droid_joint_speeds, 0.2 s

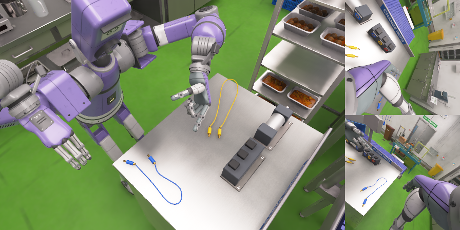R joints 52 114 25 123 -62 90 -140, 300 -294 1313, 0 0 -100, 100 0 0, 96, tips 15 -12 123, 21 106 124, 4 106 125, -13 107 122. L joints 131 51 -83 115 -73 42 -46, 472 -23 1299, -3 -100 -2, -66 1 75, 72, tips 15 12 123, 16 -106 124, 6 -44 74, -10 -40 67. Torso joints 456. Base. Camera 703 -350 1847, -38 44 -81, 79 62 -3

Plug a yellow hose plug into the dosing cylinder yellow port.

[-0.01, -0.01, -0.01, 0.01, -0.01, -0.01, 0.01, 0.00, 0.000, 0.000, 0.000, 0.000, 0.000, 0.000, 0.000, 0.000, 0.000, 0.000, 0.000, 0.000, 0.07, 0.16, -0.14, 0.13, -0.95, 0.80, -0.75, 0.25, 0.000, 0.000, 0.000, 0.000, 0.000, 0.000, 0.000, 0.000, 0.000, 0.000, 0.000, 0.000, 0.003, 0.000, 0.000, 0.00]
